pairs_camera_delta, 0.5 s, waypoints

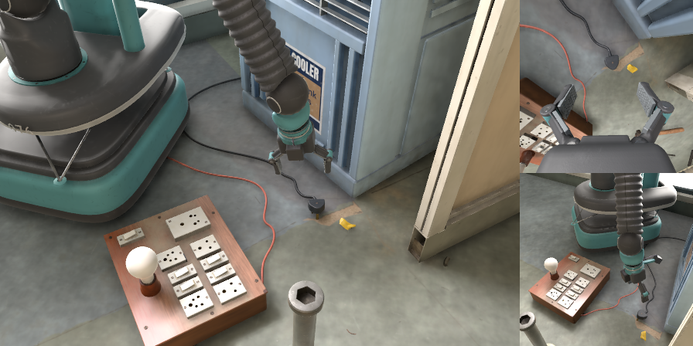R 96 -7 1076, 19 60 78, 97 -2 -23, 96. Camera 909, -4 -72 -70

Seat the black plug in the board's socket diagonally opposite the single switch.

position x=+29 y=+24 z=+38 rotation rx=-13.2 ry=-5.7 rz=-8.2
